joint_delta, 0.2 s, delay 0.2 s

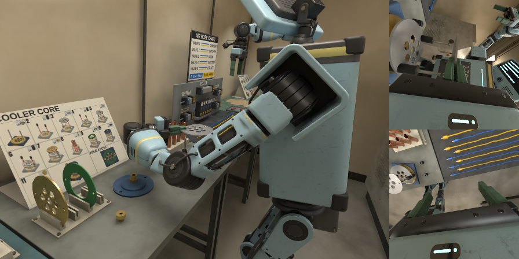R joints 4 128 21 114 129 -86 31, 340 -369 405, 0 0 -100, 0 -100 0, 110. L joints 49 15 -33 70 122 -101 7, 404 45 182, -58 -82 0, -1 0 100, 4. Torso joints 507. Base. Camera -26 836 493, 41 -85 -32, -89 -46 9

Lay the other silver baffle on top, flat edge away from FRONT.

R499500500500500500500500 L500498498491498497495496 B500500500
